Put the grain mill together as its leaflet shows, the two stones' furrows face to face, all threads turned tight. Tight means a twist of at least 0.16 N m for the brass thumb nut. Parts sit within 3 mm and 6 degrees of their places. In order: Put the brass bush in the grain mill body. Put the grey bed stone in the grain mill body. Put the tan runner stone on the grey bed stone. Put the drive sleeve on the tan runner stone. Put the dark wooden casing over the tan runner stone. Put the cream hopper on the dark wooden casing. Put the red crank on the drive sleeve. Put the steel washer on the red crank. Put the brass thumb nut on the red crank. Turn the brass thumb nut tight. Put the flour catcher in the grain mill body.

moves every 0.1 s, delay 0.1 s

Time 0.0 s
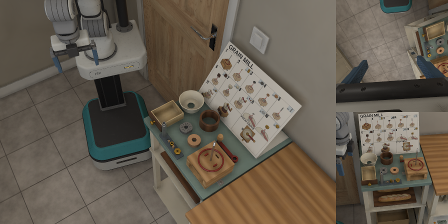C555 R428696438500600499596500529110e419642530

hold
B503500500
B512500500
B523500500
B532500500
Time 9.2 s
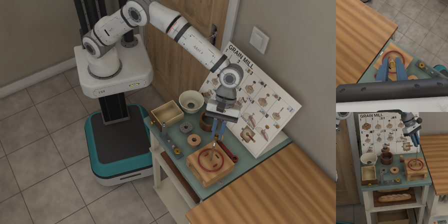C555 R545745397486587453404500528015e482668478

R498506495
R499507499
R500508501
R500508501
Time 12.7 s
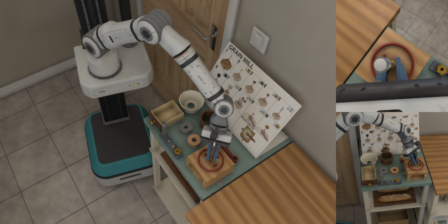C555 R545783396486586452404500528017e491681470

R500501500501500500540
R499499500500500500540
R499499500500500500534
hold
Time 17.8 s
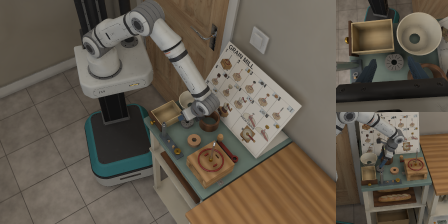C555 R523785452479588543590500544069e482672471

R502505502500529500500
R501509502500520500500
R500510501500510500500
R500507501
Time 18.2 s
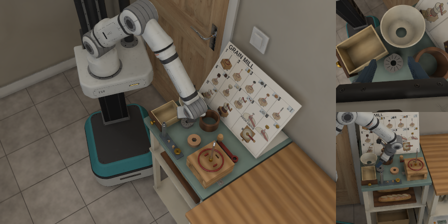C555 R524788453496588548600500508069e479671469

hold
R500500500
hold
R500501500
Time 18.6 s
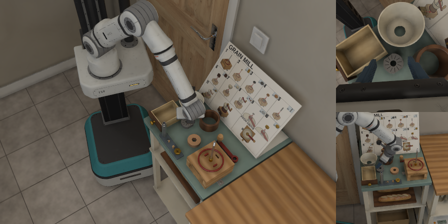C555 R524789453496588548600500507069e479671469

R500504500
R500508500
R501512500
R501516500500500499500
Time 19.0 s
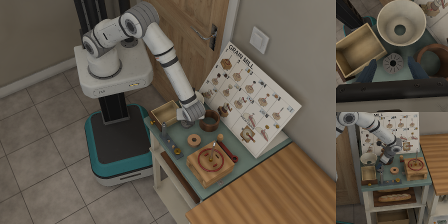C555 R524792453496588548600500507069e481673468

R500517501
R500516500
R500513500
R500510500
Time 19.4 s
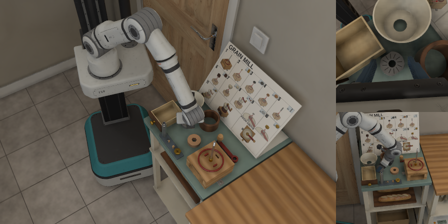C555 R524799453497587548600500508069e483677465

hold
hold
hold
R499500500500500500460
R500500500500500500460
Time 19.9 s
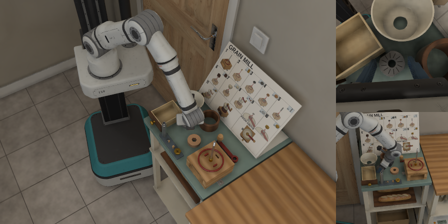C555 R524800453497588548600500508069e483678465

R500500500500500500460
R500500501500500500460
R500500501500500500490
R500500500500500500490
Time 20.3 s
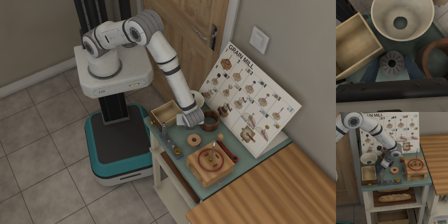C555 R524800453497587548600499507057e483678465

R500496500500500500490
R500490500
R501483496500494500500
R503477490500484500500
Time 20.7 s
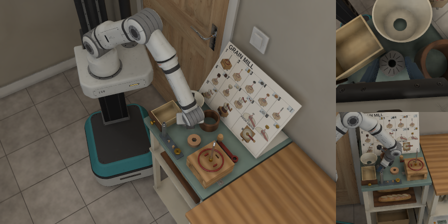C555 R524797453495588548599499511057e482676466

R505474484500474500500
R506474480500468501500
R506475478500465501500
R507475477500464500500
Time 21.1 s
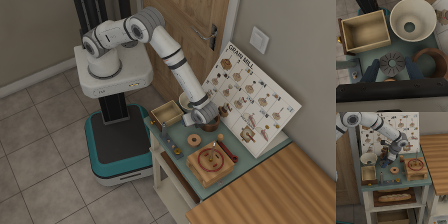C555 R527786445475588541585500553057e486678468

R507475477500463500500
R507475477500463500500
R508475477500464500500
R508474476500464500500
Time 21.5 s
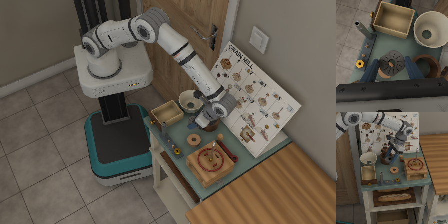C555 R530775435457588522545500589057e490680471

R508474476500463500500
R508475477500463500500
R508475477500464500500
R508475476500464500500
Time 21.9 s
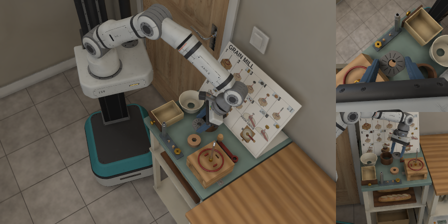C555 R534764424452588497492499600057e491678474

R508474476499464500500
R509474477499463500500
R509474477500463500500
R509475477500464500500
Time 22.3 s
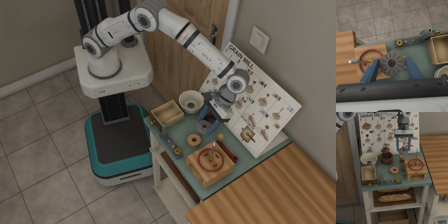C555 R537753414461587472441500581057e487672479

R509475477500464499500
R509474477500463499500
R509475477500463500500
R510476477500464500500
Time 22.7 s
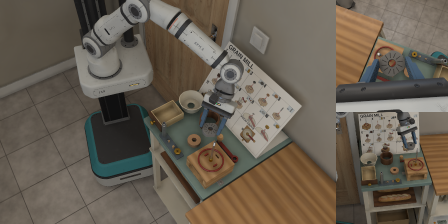C555 R541742404481588455408500538057e480664481

R509486479500466500500
R507500482500470499500
R505512488500479499500
R503516494500490500500
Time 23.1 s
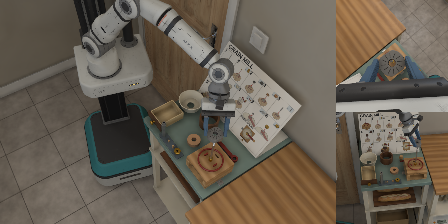C555 R545741396502588452400500497057e475662480

R501512499500497500500
R500505501
hold
hold
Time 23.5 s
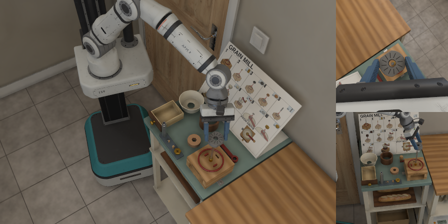C555 R545744396503587452400500494057e475662479

hold
R500506500
R500513501
R500525501
R500534501
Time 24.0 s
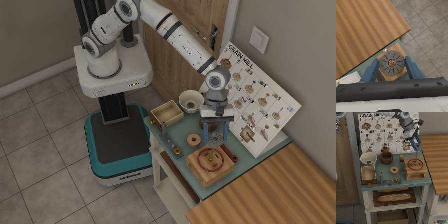C555 R545748396503588452400500494057e477664478

R500539500
R500540500
R500539500
R499537501
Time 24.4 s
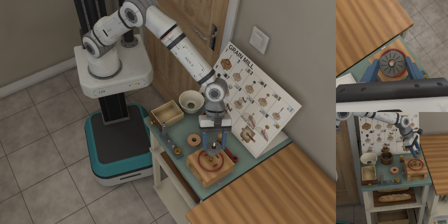C555 R545765396503588452400500494057e481669474

R499528501
R499519501
R500513501
R500511500
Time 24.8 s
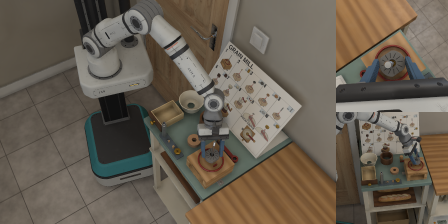C555 R545777396503588452400500494057e484673472

R500510500
R499510500
R500509500
R500508500
